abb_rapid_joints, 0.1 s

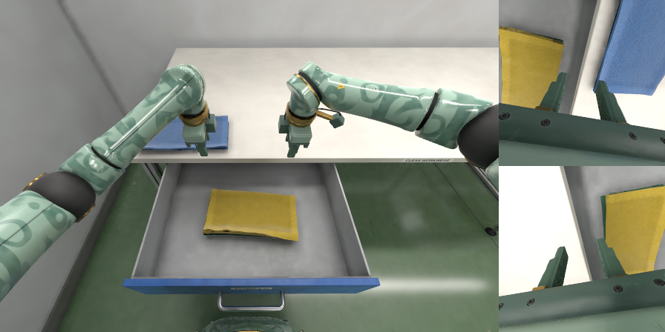R joints 89 26 -90 84 -136 96 121, 573 -118 884, 17 0 -99, -99 0 -17, 44. L joints 63 18 -49 85 90 -129 2, 576 128 887, 18 -1 -98, 98 0 18, 44. Torso joints 293. Base. Head 0 52. Camera 159 0 1321, 62 0 -79, 0 -100 0
T_ROB_R: MoveAbsJ [88.9,25.6,-89.8,84.4,-135.9,95.5,121.1], vmax, fine, tool0;
T_ROB_R: g_MoveTo 44.1;
T_ROB_L: MoveAbsJ [63.0,17.9,-48.8,85.3,89.7,-129.0,1.5], vmax, fine, tool0;
T_ROB_L: g_MoveTo 43.7;
Set_torso [293.1];
Set_base [0.0,0.0,0.0];
Set_head [0.0,52.0];

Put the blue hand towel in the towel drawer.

T_ROB_R: MoveAbsJ [89.0,25.2,-89.9,84.1,-136.0,95.8,121.3], vmax, fine, tool0;
T_ROB_L: MoveAbsJ [62.8,18.3,-48.6,85.5,89.7,-128.8,1.2], vmax, fine, tool0;
Set_base [0.0,8.3,0.0];
Set_head [-0.2,52.0];
